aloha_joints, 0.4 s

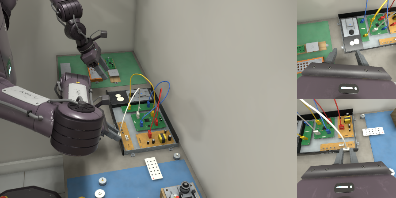R joints 90 43 -111 132 -69 -58 -6, 442 -129 62, 68 2 -73, 1 -100 -2, 19. L joints 124 61 -130 135 -53 -22 -38, 455 186 121, 51 -13 -85, -25 -97 0, 60. Torso joints 728. Base. Camera 296 -869 774, 26 76 -59, 96 -27 7
[2.159, 1.056, -2.270, 2.357, -0.921, -0.380, -0.665, 0.54, 1.564, 0.744, -1.944, 2.306, -1.196, -1.008, -0.101, 0.17, 0.728, 0.000, 0.000, 0.000]

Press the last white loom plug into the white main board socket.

[2.158, 1.055, -2.269, 2.354, -0.920, -0.379, -0.666, 0.54, 1.559, 0.718, -1.938, 2.263, -1.172, -0.995, -0.127, 0.00, 0.728, 0.000, 0.000, 0.000]
